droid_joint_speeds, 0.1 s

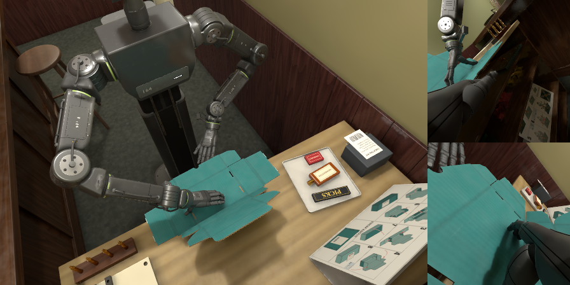R joints 77 33 -122 92 101 -17 -43, 458 -60 846, 9 0 -100, 6 100 1, 81, tips 8 -31 89, 17 111 88, 0 114 89, -11 111 88, -26 105 69. L joints -10 49 -66 120 -39 -30 60, 226 66 795, 20 -19 -96, -68 68 -28, 24, tips 47 -87 63, 22 -118 85, 4 -129 86, -15 -120 84, -34 -103 71. Torso joints 819. Base. Camera 887 -135 1818, -55 20 -81, 47 88 -10

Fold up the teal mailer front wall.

[-0.01, -0.01, 0.00, -0.01, 0.00, 0.00, 0.01, 0.00, 0.000, 0.000, 0.000, 0.000, 0.000, 0.000, 0.000, 0.000, 0.000, 0.000, 0.000, 0.000, 0.000, 0.000, 0.000, 0.00, 0.00, 0.00, 0.00, 0.02, 0.00, -0.01, 0.71, 0.000, 0.000, 0.000, 0.000, 0.000, 0.000, 0.000, 0.000, 0.000, 0.000, 0.000, 0.000, 0.000, 0.000, 0.000, 0.000, 0.000, 0.000, 0.00]
